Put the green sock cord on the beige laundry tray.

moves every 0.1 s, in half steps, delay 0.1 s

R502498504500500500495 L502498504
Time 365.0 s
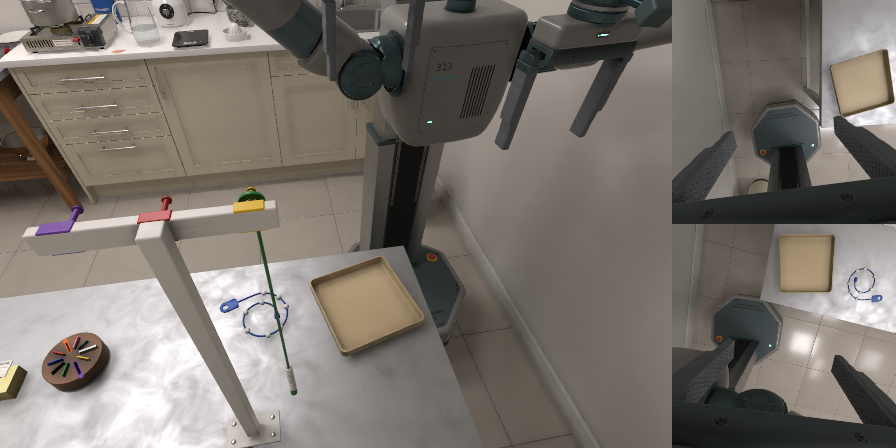C544 R518567412500600500403500475128e437511431 L585580379500600500403500474128e665530400

R497498495496500500500
R490498478490500498490
R478498453482500495500
R467496429473500495488
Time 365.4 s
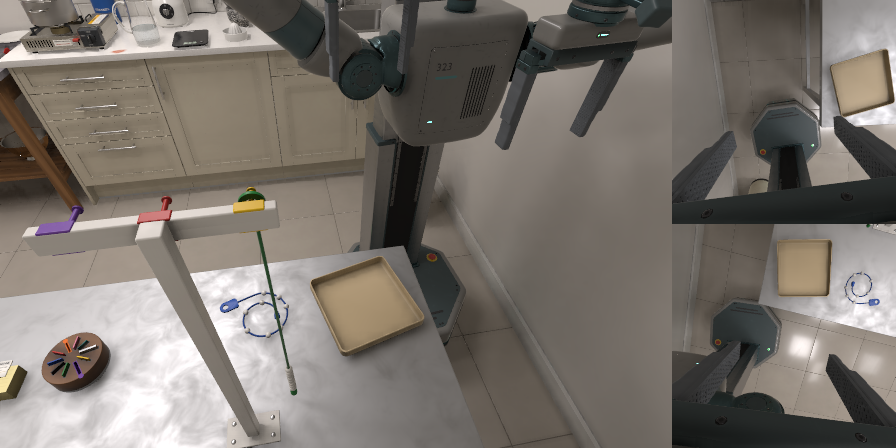C544 R517567408501600495403500474113e434514431 L585580379500600500403500474128e665530399

R456494410465500492500
R452494397461502492488
R448492389458502491500
R448492388456502492488
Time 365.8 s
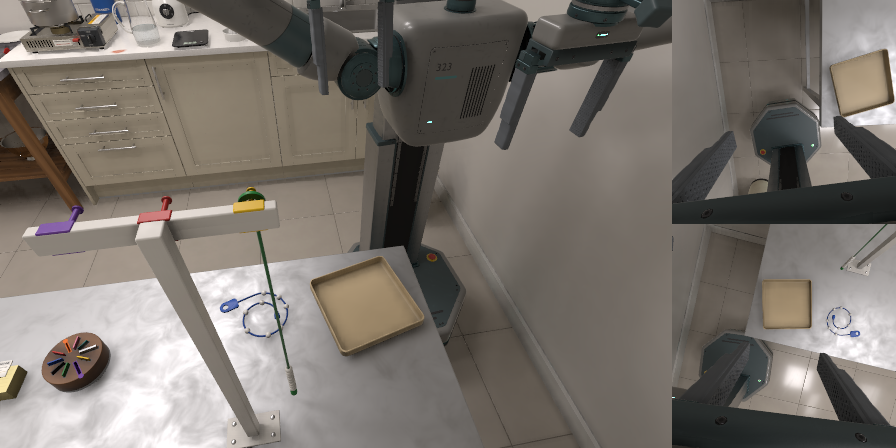C544 R508567390507596474403501475089e426526430 L584580379500600500403500474128e665530400

R449490385454500491500
R449490385454502491488
R449488385454502491500
R448488388455502492488
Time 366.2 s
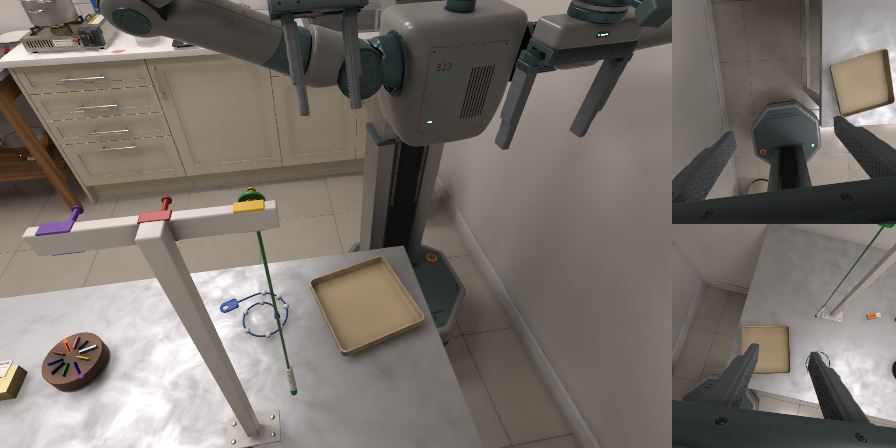C544 R499565369513586450403501475065e418544427 L585580379500600500403500474128e665530400

R449486387455502492500
R449486387456502490497
R451486386456502490500
R451486386456502490500
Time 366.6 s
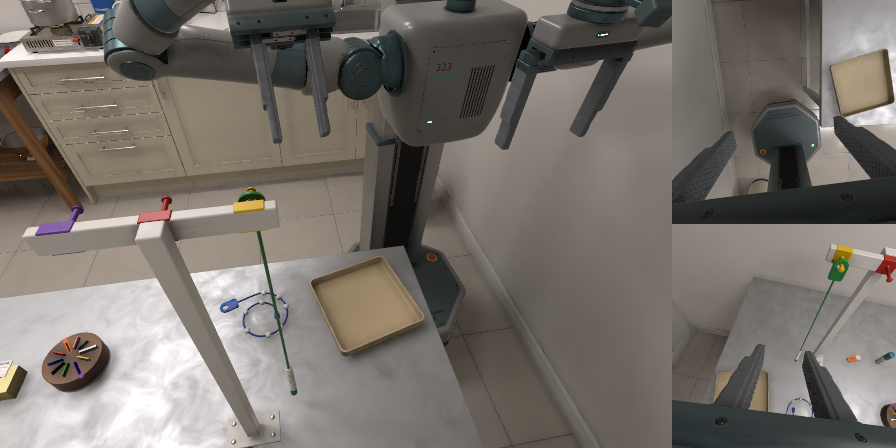C544 R490563349518569430403501476050e413563424 L585580379500600500403500474128e665530400

R456484391456502492500
R462484399459502493500
R475486417464502495500
R486490436473500495500
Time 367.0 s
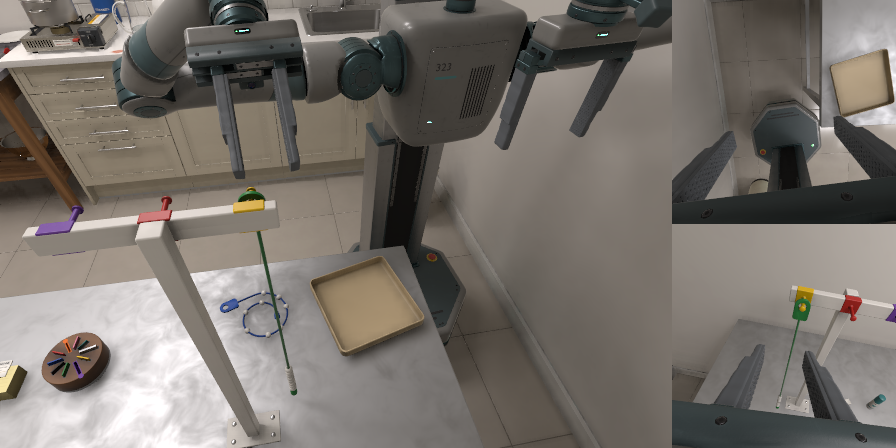C544 R483561330521549416403500476050e412579423 L585580379500600500403500474128e665530400

R496492462481500498500
R499494483
hold
hold
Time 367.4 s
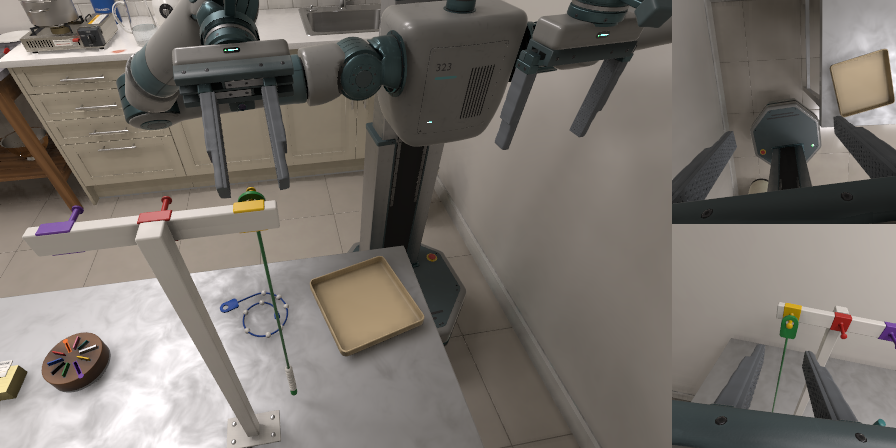C544 R482561324522542412403500476050e412583423 L585580379500600500403500474128e665530400

hold
hold
R502496504
R504494505
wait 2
